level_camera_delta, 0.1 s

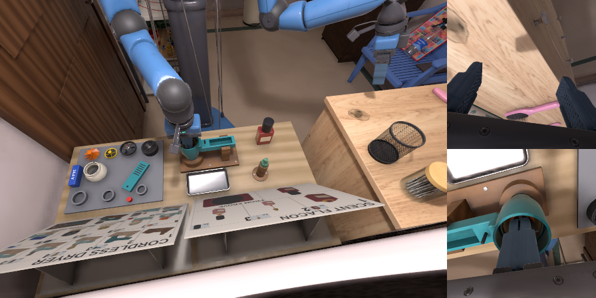R -109 546 348, -1 100 7, -100 0 -10, 1. L 512 416 542, 37 90 -20, 53 -3 85, 94. Base. Camera 1461, 1 86 51, 100 -1 0

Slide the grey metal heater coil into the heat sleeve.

R500502500500500500499 L500500500 B500500500
